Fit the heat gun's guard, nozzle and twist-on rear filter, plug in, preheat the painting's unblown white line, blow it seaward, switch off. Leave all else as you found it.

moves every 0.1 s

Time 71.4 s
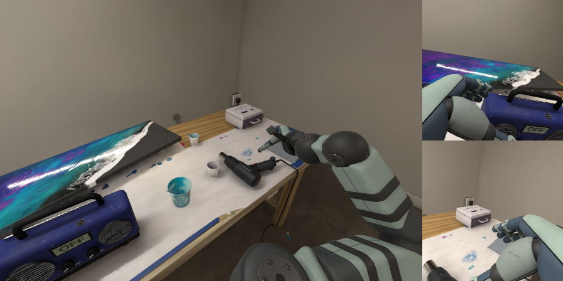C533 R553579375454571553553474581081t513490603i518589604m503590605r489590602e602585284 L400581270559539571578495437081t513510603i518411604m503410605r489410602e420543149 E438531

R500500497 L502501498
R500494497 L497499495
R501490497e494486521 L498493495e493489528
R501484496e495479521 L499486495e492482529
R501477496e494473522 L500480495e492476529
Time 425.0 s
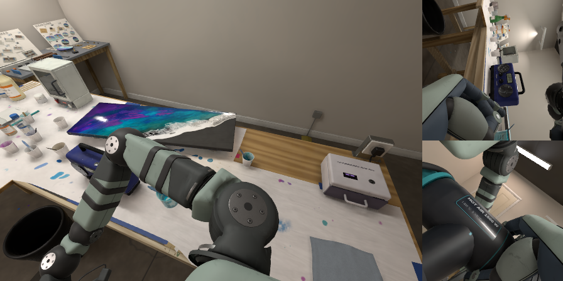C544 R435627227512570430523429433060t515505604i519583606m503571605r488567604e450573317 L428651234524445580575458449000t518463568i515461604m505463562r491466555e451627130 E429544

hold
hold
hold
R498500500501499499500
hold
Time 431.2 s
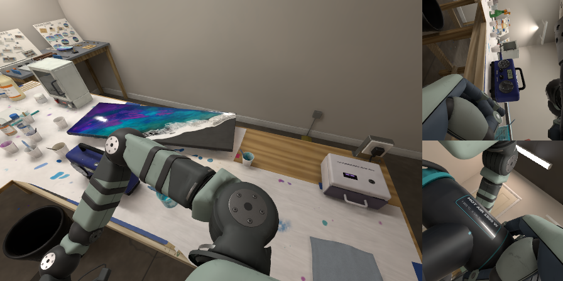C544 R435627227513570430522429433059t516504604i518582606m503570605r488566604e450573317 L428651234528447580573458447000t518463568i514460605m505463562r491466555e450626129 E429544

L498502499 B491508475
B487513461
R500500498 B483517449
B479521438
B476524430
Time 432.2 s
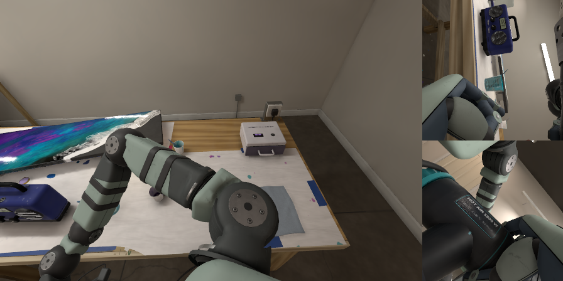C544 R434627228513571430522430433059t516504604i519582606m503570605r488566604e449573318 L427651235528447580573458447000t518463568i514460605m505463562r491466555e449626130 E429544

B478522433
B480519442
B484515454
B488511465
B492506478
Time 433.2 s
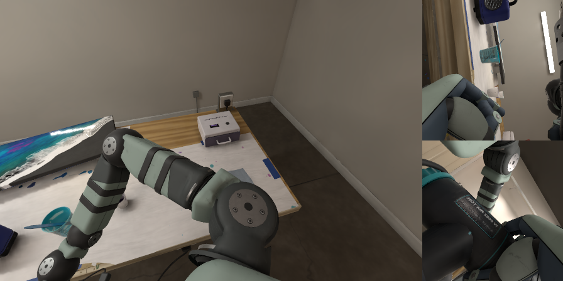C545 R436627224513570430522429433059t516504604i519582606m503570605r488566604e451572312 L430651231528447580573458447000t518463568i514460605m505463562r491466555e452625124 E429544

hold
hold
hold
hold
R498499498 L499502498500500500500
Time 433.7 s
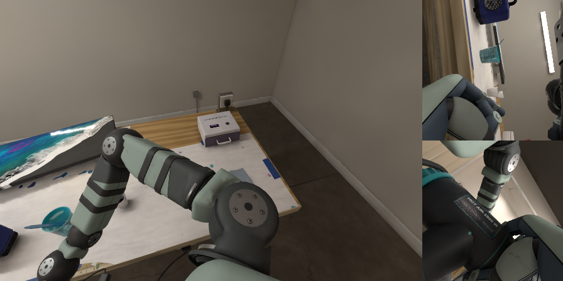C545 R436627224513570430522429433059t516504604i519582606m503570605r488566604e451572313 L430650231528447580573458447000t518463568i514460605m505463562r491466555e452625125 E429544

hold
hold
hold
hold
E503501
E521505
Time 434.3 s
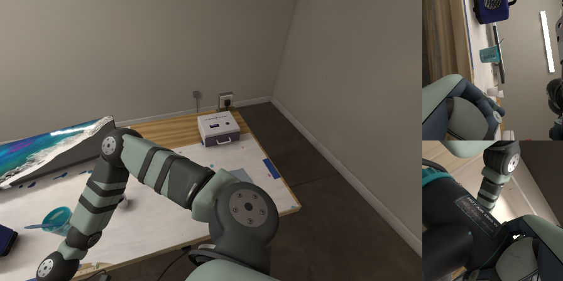C545 R436626223513570430522429433059t516504604i519582606m503570605r488566604e451572312 L430650231528447580573458446000t518463568i514460605m505463562r491466555e452625124 E429544

E552513
E585522
E605527
E605527
E583521
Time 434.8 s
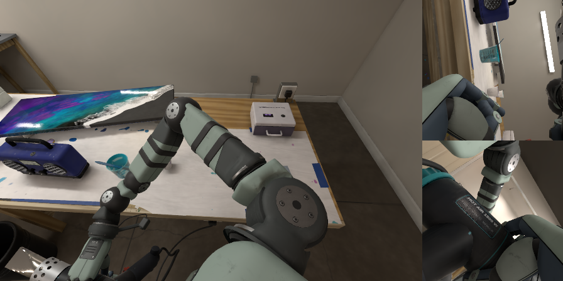C550 R439625252485570431494429429059t516504604i519582606m503570605r488566604e487570329 L437648262557447563547458422000t518463568i514460605m505463562r491466555e415623155 E452549

hold
hold
hold
hold
hold
hold
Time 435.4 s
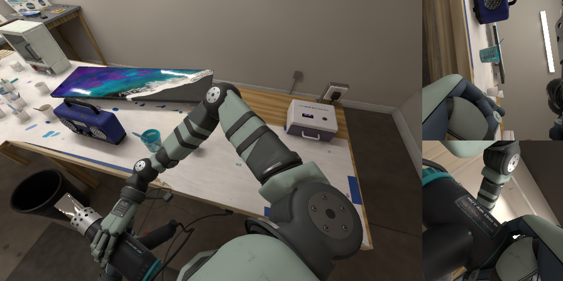C553 R444624264473570434482429432059t516504604i519582606m503570605r488566604e504570331 L443648274567447552533458415000t518463568i514460605m505463562r491466555e403622172 E462552

hold
R508502515501506495500 L498503497500500500500
R519503529502512490500 L498503494499501501500
R525504536503516488500 L499504492498501502500
R525503535504515487500 L500504492499501502500
R523504534504515487500 L499504492499501501500
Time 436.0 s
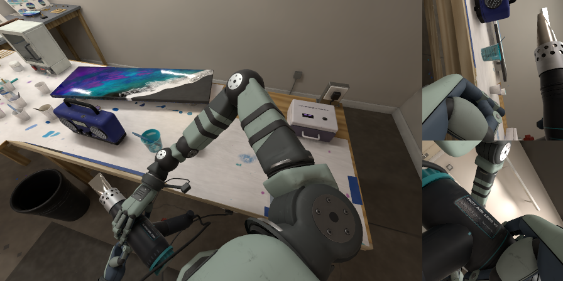C553 R453625277471576442459436435059t516504604i519582606m503571605r488566604e519562335 L443648270569450552532457416000t518463568i514460605m505463562r491466555e402620170 E462552

R521504533503515487500 L497504492499500501500
R521504533503515487500 L496504493499500501500
R522504535503515487500 L497504494499501501500
R523504535504515487500 L498504494
R523504535504515487500e563488490 L498504494499500501500
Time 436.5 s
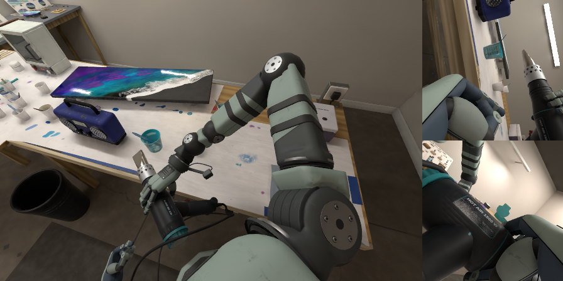C553 R466628294474585454430450449059t515505604i519582606m503571605r488567604e539553335 L443649267571452552532456416000t518463568i514460605m505463562r491466555e401617168 E462552

R522503534504515487500e560490487 L498504494499500501500
R521504534503515487500e556490485 L498503495
R520504535503515487500 L498503495500500501500
R521504536504516487500 L497504495499500501500
R522504536504516487500 L497504496
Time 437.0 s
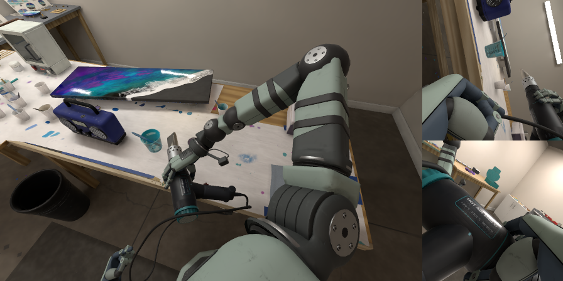C553 R479629312481591465410469469059t515505604i519582606m503571605r488567604e555547331 L443649264573455552532456416000t518463568i514460605m505463562r491466555e400615167 E462552

R522504535504515487500 L498504496500501500500
R521503536503515486500 L498503496500501501500
R520503536503515486500 L497503496
R520504536504516487500 L497504496
R521507536504516487500 L498504497499500500500
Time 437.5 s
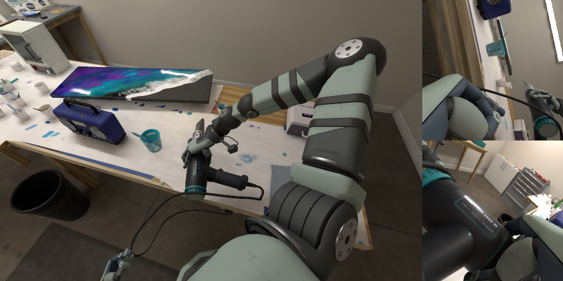C553 R492632329492596473401490495059t515505604i519582606m503571605r488567604e564542325 L443650261574456551532456416000t518463568i514460605m505463562r491466555e399614166 E462552

R521514535503515487500 L498504497
R519524532503514488500 L498503497
R512537523502510491500e510523506 L497504497500500500500
R505546512501505495500e505534512 L497503497500500501500
R500545504e501533512 L497504498
